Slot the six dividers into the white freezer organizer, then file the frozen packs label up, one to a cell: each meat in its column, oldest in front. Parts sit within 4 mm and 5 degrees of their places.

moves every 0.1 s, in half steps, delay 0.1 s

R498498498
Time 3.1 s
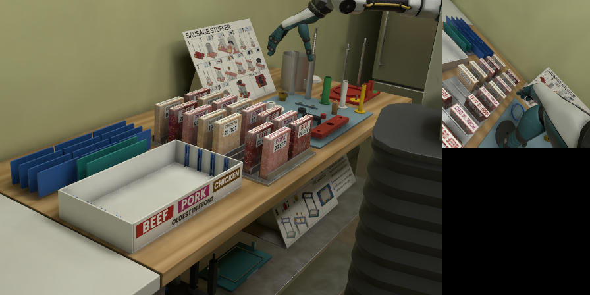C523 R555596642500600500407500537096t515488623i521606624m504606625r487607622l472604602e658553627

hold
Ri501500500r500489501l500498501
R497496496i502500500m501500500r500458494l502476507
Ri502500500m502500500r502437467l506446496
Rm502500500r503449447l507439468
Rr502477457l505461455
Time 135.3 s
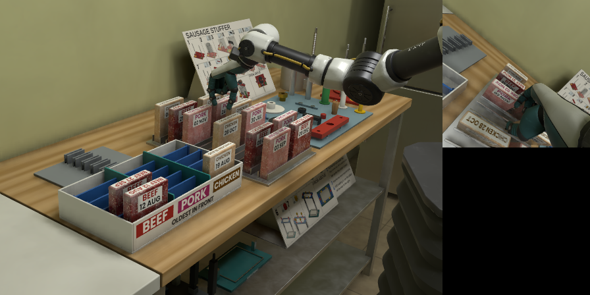C523 R507629621500600499418501557019t515523624i515571625m506543574r490540566l479539560e589587556

R502496500
R504496497
hold
hold
B495497500
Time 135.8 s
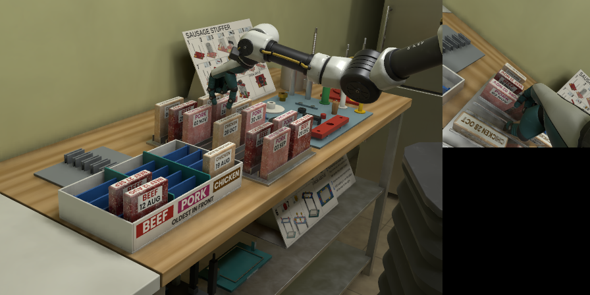C523 R507629622500600500418500557019t515523624i515571625m506543574r490540566l479539560e587586556

B488492500
B480486500
B473482500
B469480499
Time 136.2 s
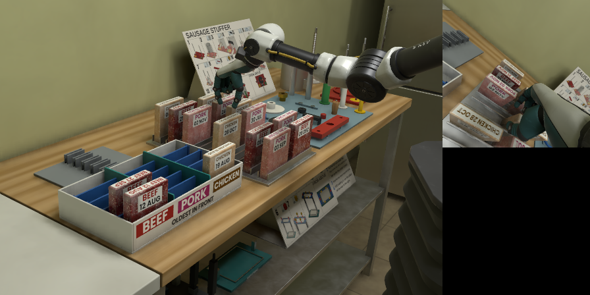C523 R515629627500600500418500557019t515523624i515571625m506543574r490540566l479539560e596586561

B469479499
B471480500
B475484500
B482489500
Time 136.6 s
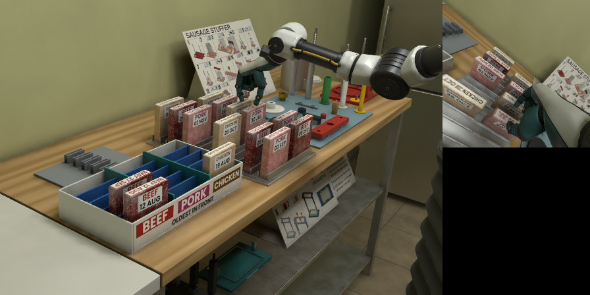C523 R529629634500600499418500557019t515523624i515571625m506543574r490540566l479539560e609586567

B491494500
hold
hold
hold
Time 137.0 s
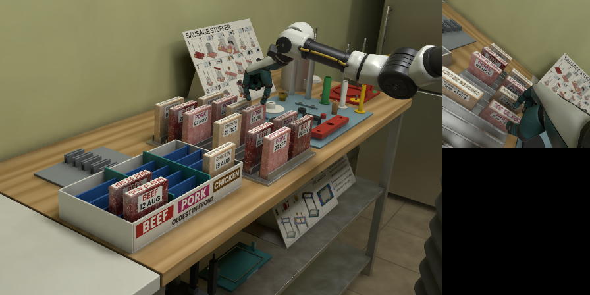C523 R532629635500600500418500557019t515523624i515571625m506543574r490540566l479539560e612587568

hold
hold
hold
hold
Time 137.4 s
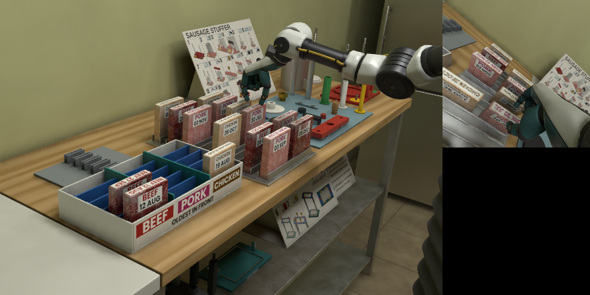C523 R531629635500600500418500557019t515523624i515571625m506543574r490540566l479539560e611586568

hold
R501500496t500501500i500499500
R504522497t500505500i500495500
R506544497
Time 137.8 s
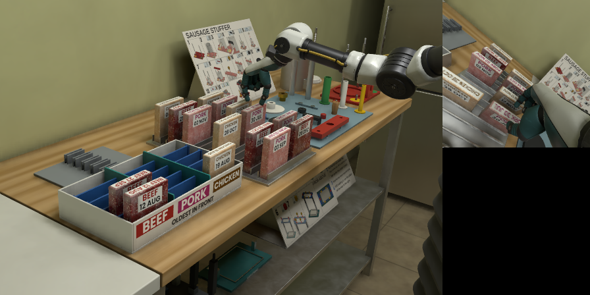C523 R531631635500600500418500557017t515524624i515570625m506543574r490540566l479539560e611587568

R506538497t500505500i500495500
R503516495t499504500i500495500
R503502495t499504500i500495500
Rt500504500i501494500
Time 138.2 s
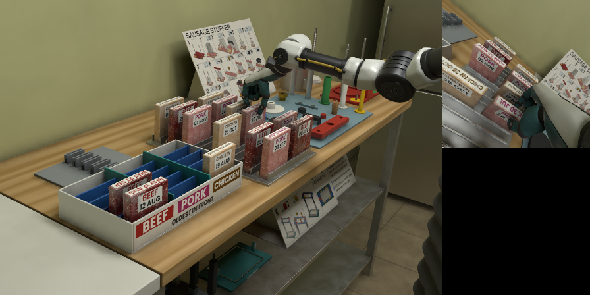C523 R532637635500600500418500557009t515530625i515565626m506543574r490540566l479539560e611588567

Rt500501499i500497499
Rt501506498i501493498m500500499r500500499l500500499
Rt501512496i501488496m500500497r500500497l501500497
Rt501515496i502486496
R501492496m500500497r500500497l501501497
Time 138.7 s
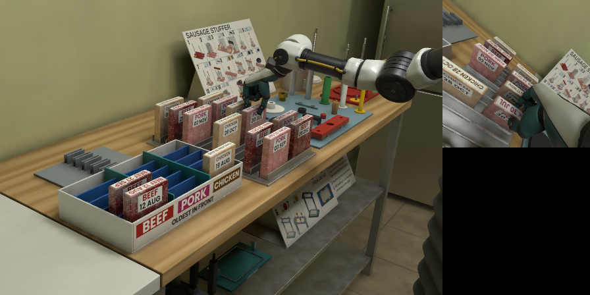C523 R532637635500600500418500557008t515530624i515563625m506544573r490540565l479539558e611588567

R501480496m500500497r500500497l501500497
R502462498i502486495m500500497l500500498
R504430499m500500497r500500497l500500498
R504404497
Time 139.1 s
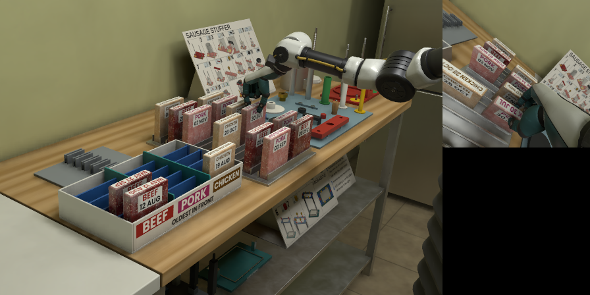C523 R531634635500600500418500557007t515531624i515563626m506544569r491540561l479539555e611588567

R504386497m500500497r500501497l500501498
R503386493
R498398486t502514496m500500497l500501498
R494414475m500500497r499501498
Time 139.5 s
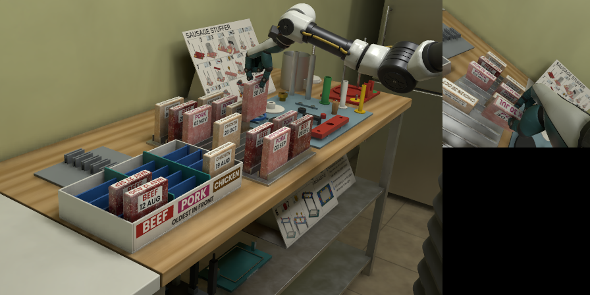C523 R532611635500600500418500557007t515531624i515562625m506544566r491541558l479540553e612581572

R484442450
R475466427
R466486408m500501499r500502499l500501499
R462492399
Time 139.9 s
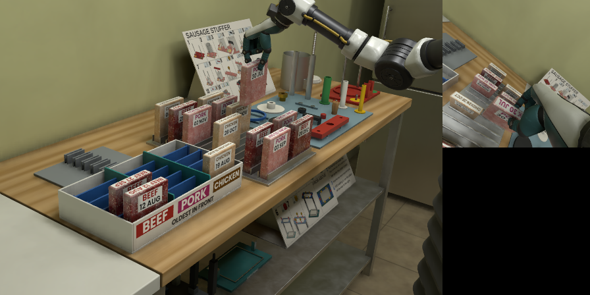C523 R528602626500600500418500557007t515530624i515562625m506544563r490542556l478541551e610582570

R462496395
R462496395
R462496395
R462496397
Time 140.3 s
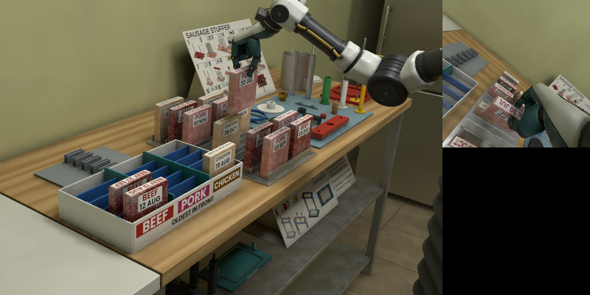C523 R518601602500600500418500557008t515530624i515562625m506545563r490543556l478542551e601592557

R462498397500500498500
R462498395
R461496393
R462496395
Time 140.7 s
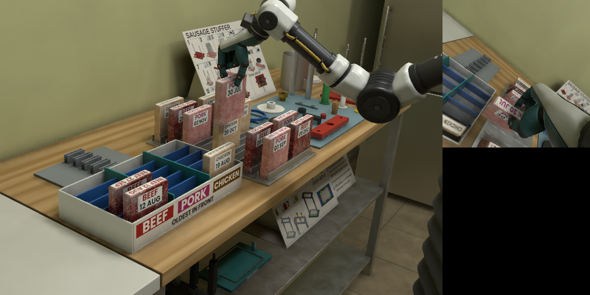C523 R509602581501600500418501557008t515530624i515562625m506545563r490543556l478542551e591596540

R462496395
R462496397
R462498395
R462496397
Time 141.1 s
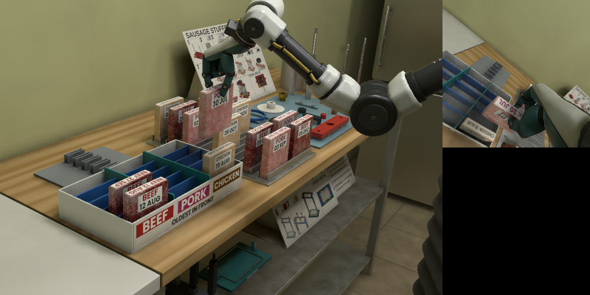C523 R502602561501600500418501557008t515530624i515562625m506545563r490543556l478542551e585596526

R462498397498500500500
R462496399
R468496410500500500500
R474496423
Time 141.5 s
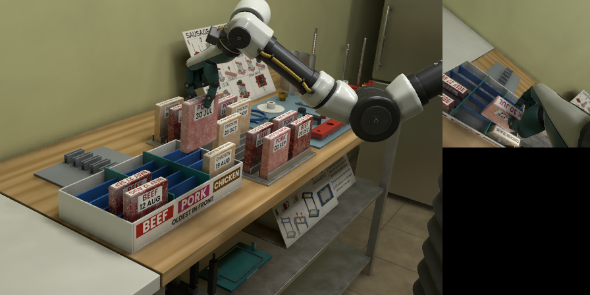C523 R492603538501600499418501557008t515530624i515562625m506545563r490543556l478542551e579591505

R482496446
R489496465
R498494484
hold
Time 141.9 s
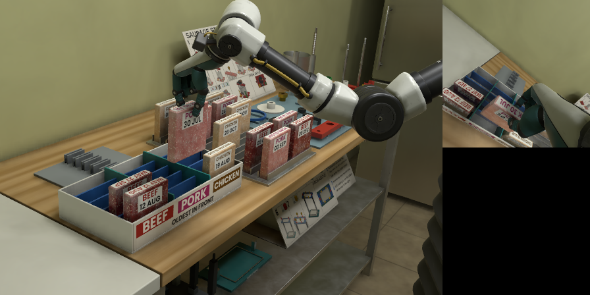C523 R488603528501600499418501557008t515530624i515562625m506545563r490543556l478542551e578589500

hold
hold
R502512498
R504534497500498500500
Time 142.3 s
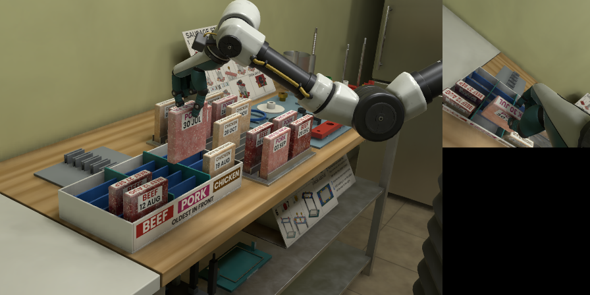C523 R488603528501600499418501557008t515530624i515562625m506545563r490543556l478542551e578589500

R504568499
R504590499
R504604499
R504600497
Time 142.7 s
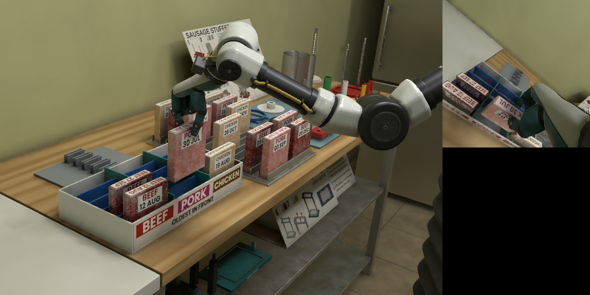C523 R488619528501600499418502557008t515530624i515562625m506545563r490543556l478542551e583596500

R504584497
R502560498
R502536498
R504520497t500515496i502487496
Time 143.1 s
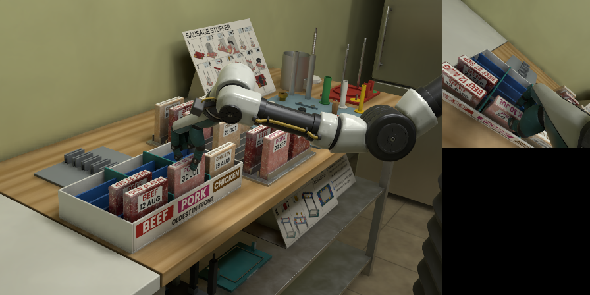C523 R488636528501600499418502557008t515530624i515562625m506545563r490543556l478542551e586600501

R502506498
hold
hold
R502504498t501511497i502490497
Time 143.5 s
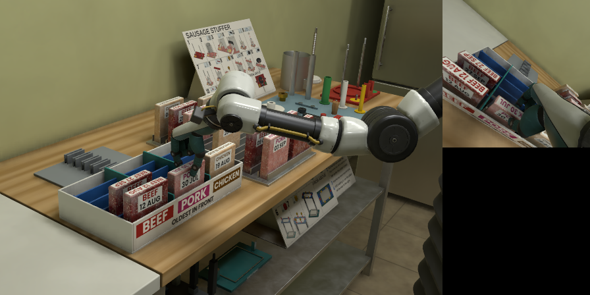C523 R488638528501600499418501557008t515531624i515562625m506545563r490543556l478542551e586600501

R502506498t500504499i500496499
Rt500499500i500501500
R504500497t500497500i500503500
R502484498t500495500i500505500
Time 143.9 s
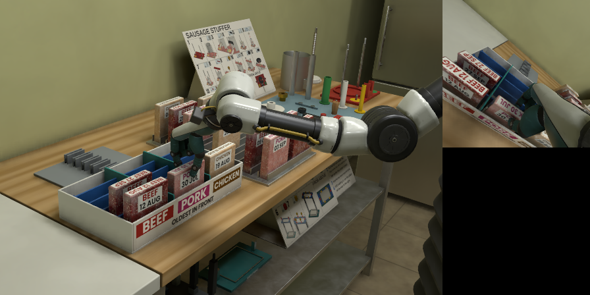C523 R488638528501600499418501557010t514529624i515564625m506545563r490543556l478542551e586600501

R502464500t501493500i500507500m500499505r500498504l500499504
R502444502t501495500i500505500m500499506l500499503
R509436509m500500506r500498507l501498506
R526450524m500500506r500499504l500499502
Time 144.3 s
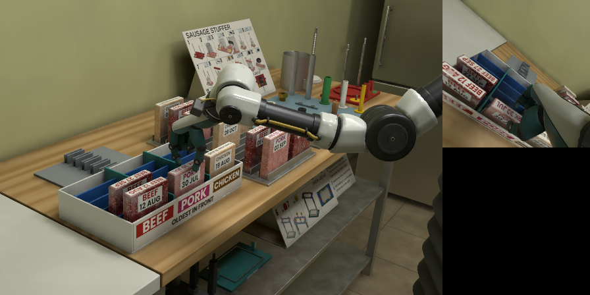C523 R488631528501600499418501557019t515523624i515570625m506544567r490541559l478541554e585599501

R545474544t500501500m500500502r500500504l500500502
R564494561m500500502r500500502l500500502
R574498574m500500502r500500502
R578500577r500500502
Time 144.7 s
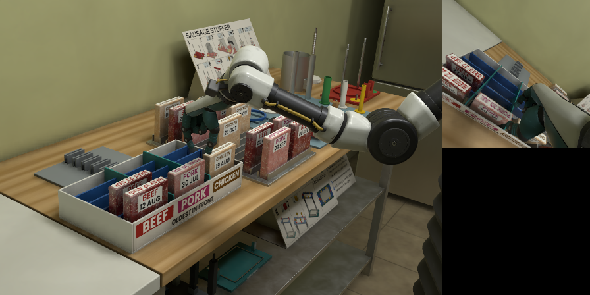C523 R499627539501600499418501557019t515523624i515571625m506544571r490541564l478540557e593606509

R581500579m500500502l500500502
R581500579m500500502r500499501
R581500579l501500501
R578500577
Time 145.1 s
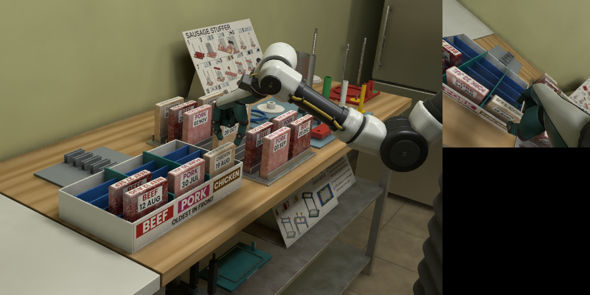C523 R515627556501600499418501557019t515524624i515571625m507544574r490540566l478540559e607614525

R579502579500502500500
R581502579
R578500577500500502500
R571498568
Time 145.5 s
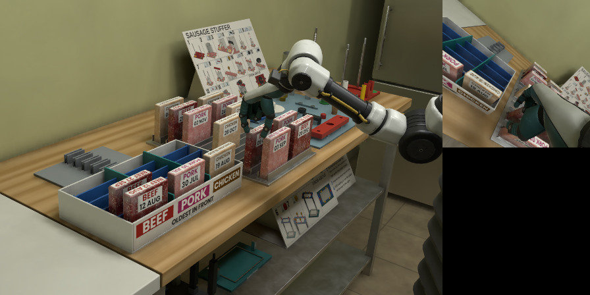C523 R532628573500600499418501557019t515524624i515571625m507544574r490540566l479540559e627612548

R559498556
R542498538
R526498522
R509498509
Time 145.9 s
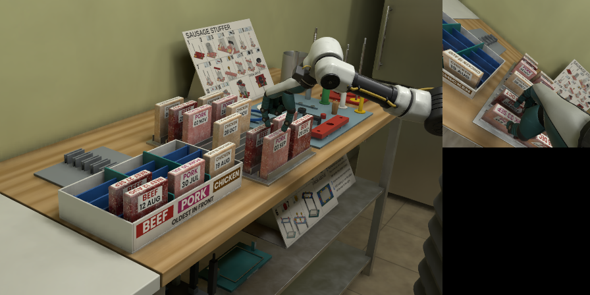C523 R544629584500600499418500557019t515524624i515571625m507544574r490540566l479540559e642603564

hold
hold
hold
hold
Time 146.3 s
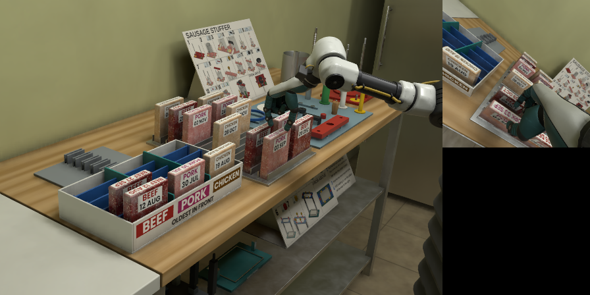C523 R544629585500600499418500557019t515524624i515571625m507544574r490540566l479540559e642603565

R500498500
hold
hold
hold
R500524498t500505500i500495500
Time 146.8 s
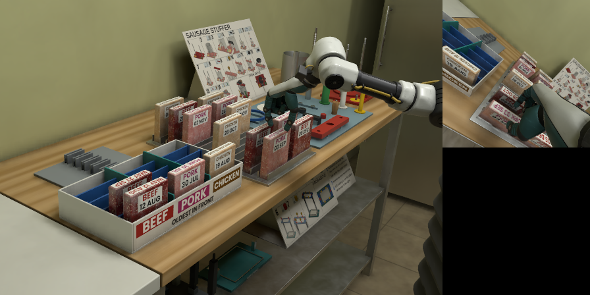C523 R544629585500600499418500557019t515524624i515571625m507544574r490540566l479540559e642603565

R498548498
R500544498t500505500i500495500
R500518498t500504500i500495500
R500502498502500500500t500504500i500495500
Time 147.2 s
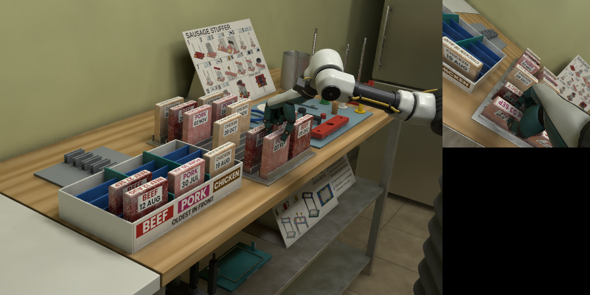C523 R544637585500600499418500557011t515529624i515566626m507544574r490540566l479540559e642606561

R500500498t499504500i500495500
Rt500503499i500497499
Rt500508497i501492497m500500498r500501498l500500499
Rt501514496i502487496m500500497r500500497l500500497
Rt501514496i502487496r500500497
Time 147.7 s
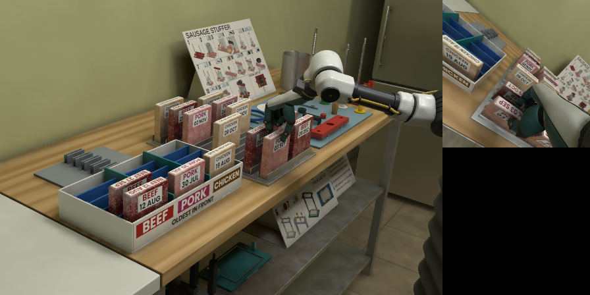C523 R544637585500600500418500557008t515530624i515562625m507544573r490540564l479540558e642607560

R502494498t501514496i502487496m500500497r500500497
R502482498m500500497r500500497l501501498
R500464498m500500497r500500497l501501498
R497432496m500500497r500500497l500501498
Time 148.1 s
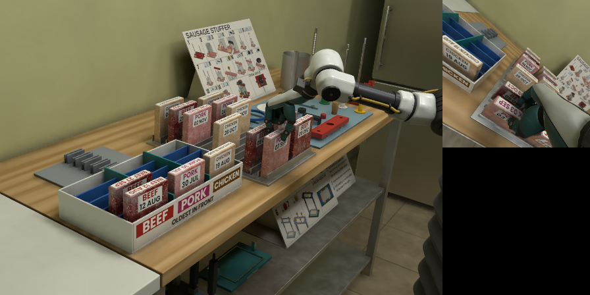C523 R544634585500600500418500557008t515530624i515562625m507544569r490540561l479540555e642605562

R499404496
R500388498m500500497r500501497l500500498
R499386496
R493398491m500500497l500501498
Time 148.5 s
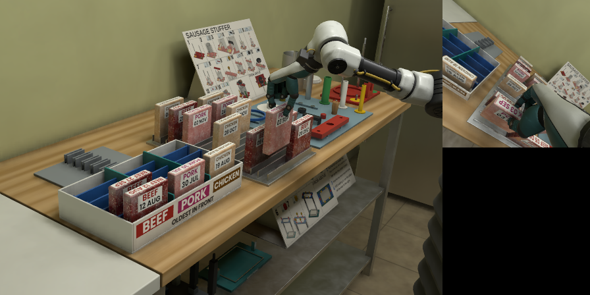C523 R544614585500600500418500557008t515530624i515562625m507544566r491541558l479541553e640595571

R481414483
R463444469m500501498r499501499l500501499
R447470456
R433488443
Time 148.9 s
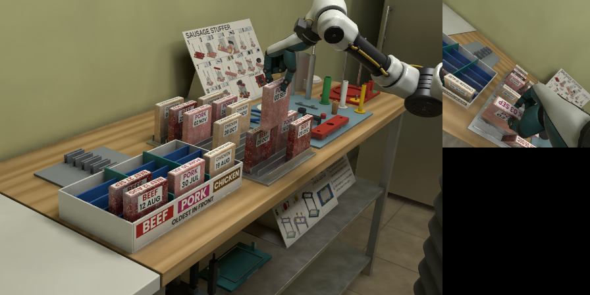C523 R537602580500600500418500557008t515530624i515562625m507545564r490542556l478542551e622600562

R421494433m500500499r500502499
R416498428
R416500426
R416498426
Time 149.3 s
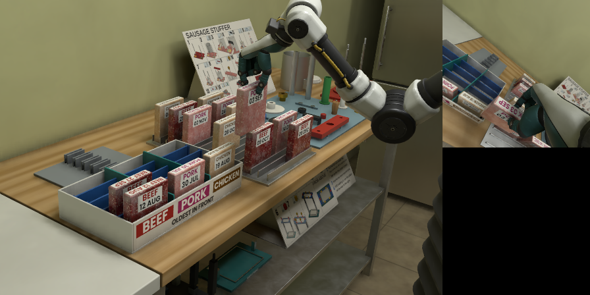C523 R519602566500600499418501557008t515530624i515562625m507545563r490543556l478542551e598604536

R416498426
R416498426
R416498426
R414498426
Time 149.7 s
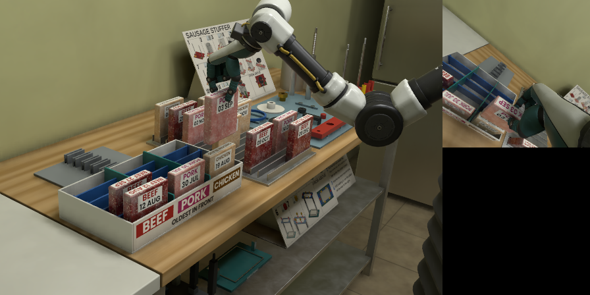C523 R501602551501600500418501557008t515530624i515562625m507545563r490543556l478542551e584597517

R416498428
R423496433
R432496441
R451496455
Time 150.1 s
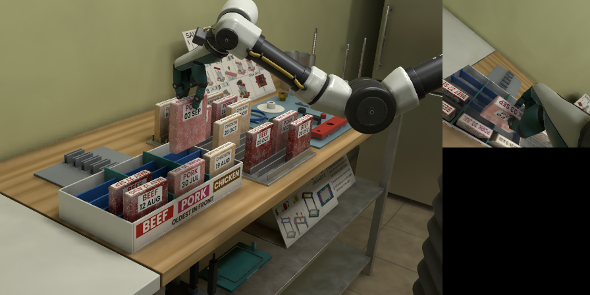C523 R486603539501600500418501557008t515530624i515562625m507545563r490543556l478542551e577589509

R469496472
R486496486500500502500
hold
hold
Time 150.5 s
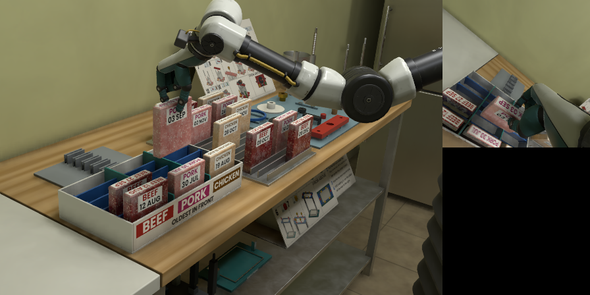C523 R479603534500600500418500557008t515530624i515562625m507545563r490543556l478542551e573582505

hold
hold
hold
hold
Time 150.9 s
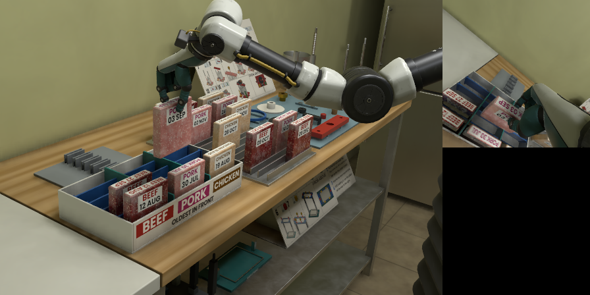C523 R479603534500600500418500557008t515530624i515562625m507545563r490543556l478542551e573582505

R504494497
hold
hold
R502498498
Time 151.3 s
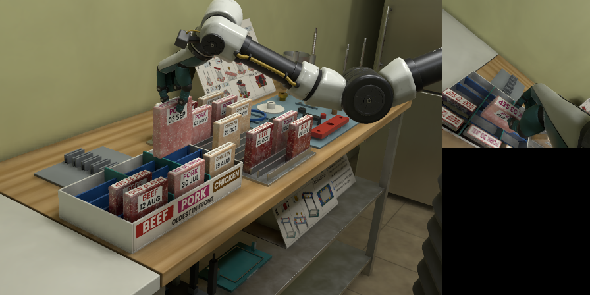C523 R479603534500600500418500557008t515530624i515562625m507545563r490543556l478542551e573582505

R502512498
R502532500500502500500
R502564500500502498500
R502590500
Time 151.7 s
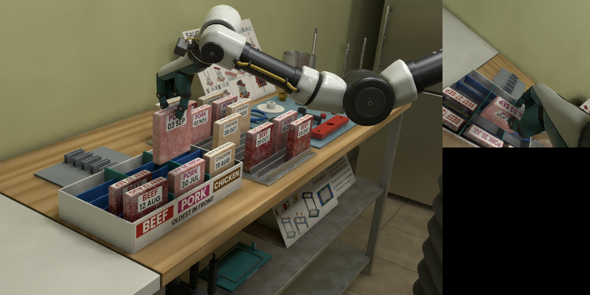C523 R479608534500600500418500558008t515530624i515562625m507545563r490543556l478542551e574583505

R502604498
R502600498
R504580497
R504560497
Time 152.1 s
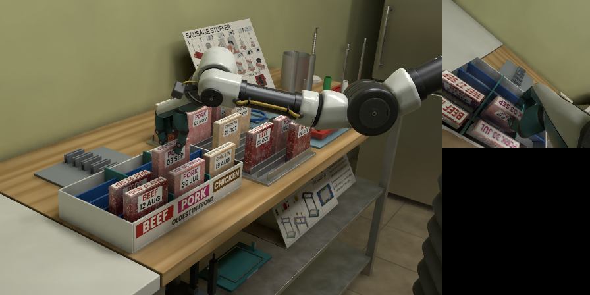C523 R479632534502600500418502558008t515530624i515562625m507545563r490543556l478542551e578589506

R502536498
R504522497
hold
R503500495498500500500t503514496
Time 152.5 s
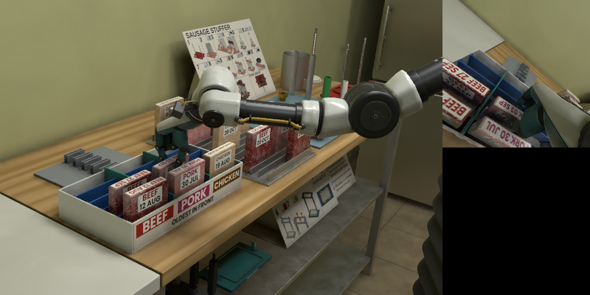C523 R479638535501600500418501558008t514531624i515562625m507545563r490543556l478542551e578590506

R501500496
hold
hold
R501494496
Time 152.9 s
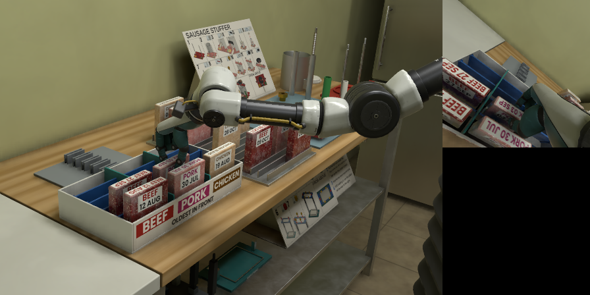C523 R479638535501600499418501558008t515531624i515562625m507545563r490543556l478542551e578590506

R503488495
R501488496500502500500
R501490496500504500500
R499490496500504500500
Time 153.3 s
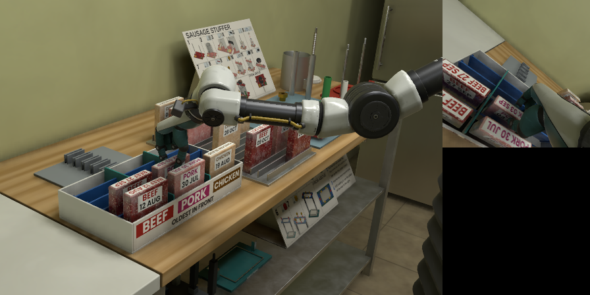C523 R479637534501600499419502558008t516530624i515562625m507545563r490543556l478542551e578590506

R502494498500504502500
R502500498
R502504498
R502502498
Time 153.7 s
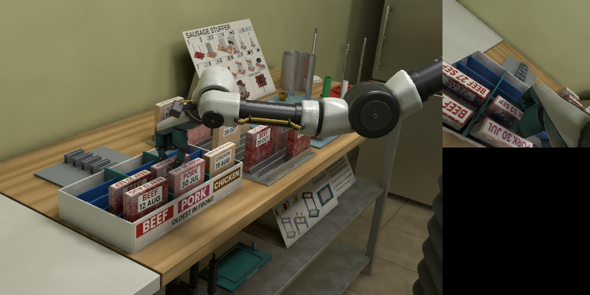C523 R479638534500600499420501560008t516530624i515562625m507545563r490543556l478542551e578589506

hold
hold
R502502498t501507498i501493498
R502504498t500499500i500499500
Rt500498500i500502500
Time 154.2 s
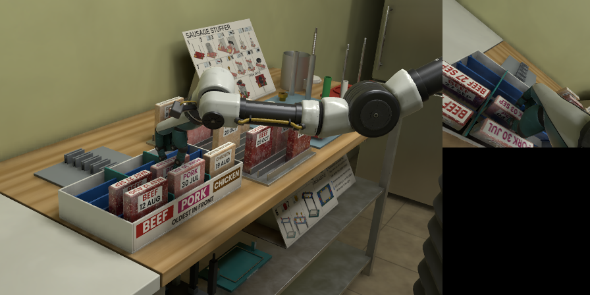C523 R479638534500600499420501560009t516530624i515562625m507545563r490543556l478542551e577589506

R502498500t500496500i500505500
R502482500t500494500i500507500m500500502r500499502l500499501
R502462500t500494500i500506500m500499507r500496503l501498505
R504444501m499499508r500499505l500499503
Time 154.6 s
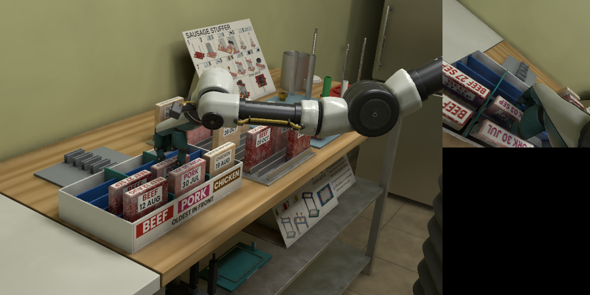C523 R479636534501600499420501560017t515524624i515568625m507545564r490542557l478541552e577589506

R509438509t500499500m499499507r500499503l501498504
R526452526t500501500m500500505r500501505l501498503
R545476546m500500502
R563494565m500500502r500501503l500500502
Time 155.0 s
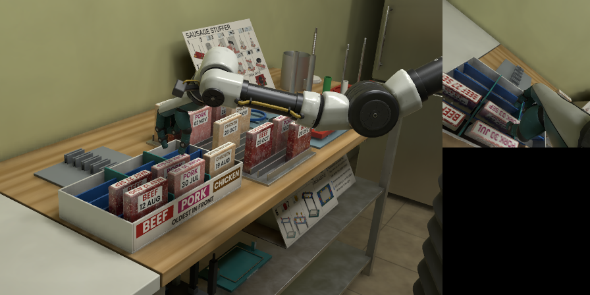C523 R481627537500600499420501560020t515522624i515571625m506543572r490541561l479539556e578590507

R572498576502498500500r500500502
R579500581l500500501
R579500581500498500500l500500501
R577502579r500499501
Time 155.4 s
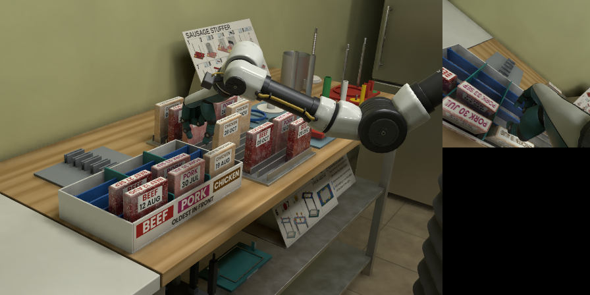C523 R497627554500600500420500559019t516523624i515571625m506543574r490541565l479539559e592604520

R577500579500498500500
R579500581
R577500581500498500500
R577502579
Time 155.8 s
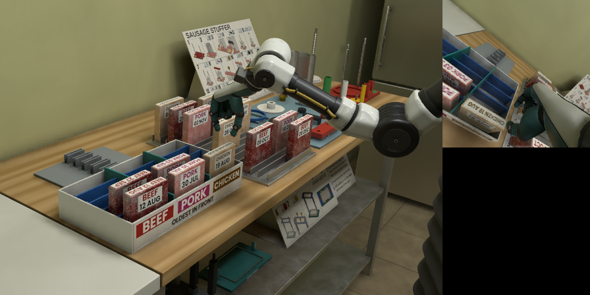C523 R513628572500600500419500558019t516523624i515571625m506543574r490540566l478539559e607609537

R576500577500498500500
R569498568
R557498558
R541498540
